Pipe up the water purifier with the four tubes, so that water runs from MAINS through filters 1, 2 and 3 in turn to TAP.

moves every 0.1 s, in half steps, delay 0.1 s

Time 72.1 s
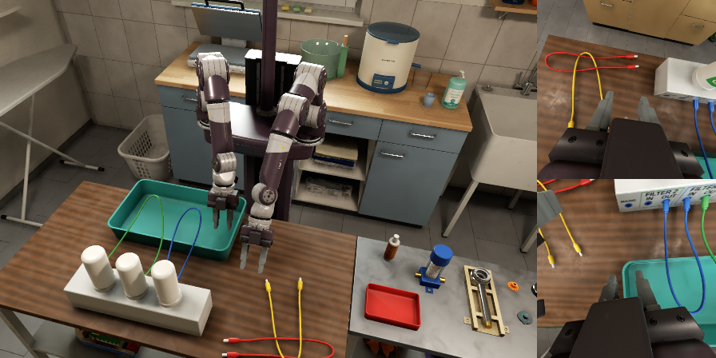C541 R473743463496595469401500514033e463634524 L497745421484579440403500526045e523654505

B500567500
B500564500
B500562501
B500559500
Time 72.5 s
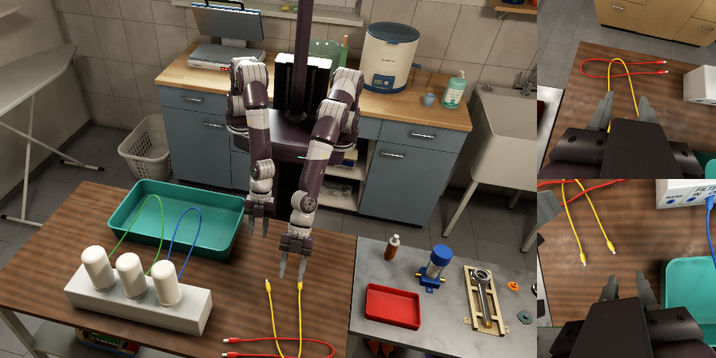C541 R502743455496595469401500514033e492634516 L525745413484579440403500526045e552654497

B500555500
B500549500
B500542500
B500537500
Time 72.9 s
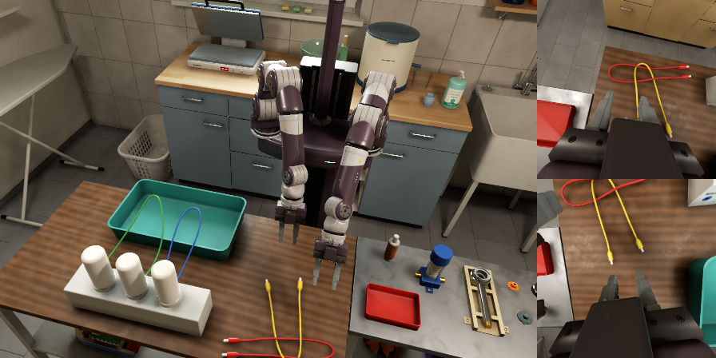C541 R525743449496595470401500514033e515634510 L548745407484579441403500526045e575654491

B500531500
B500524500
B500517500
B500510500
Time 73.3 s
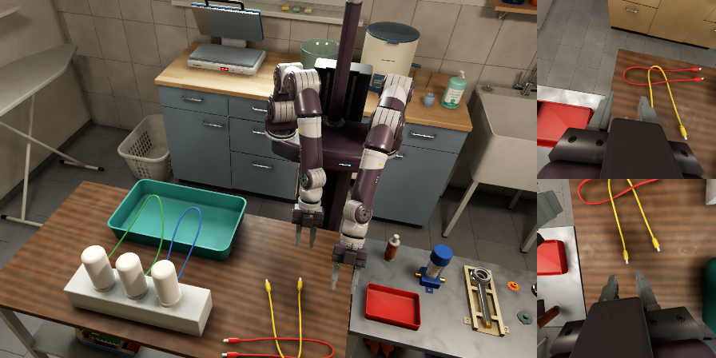C541 R537743446496595469401500514033e529634506 L560745404484579440403500526045e589654487

hold
hold
hold
hold
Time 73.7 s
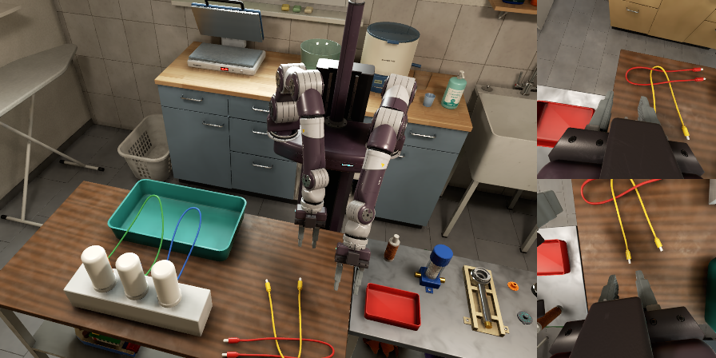C541 R538743445496595469401500514033e531634505 L561745403484579440403500526045e592654487

hold
L498518489
R501502502 L493538476
R498524497 L491554464
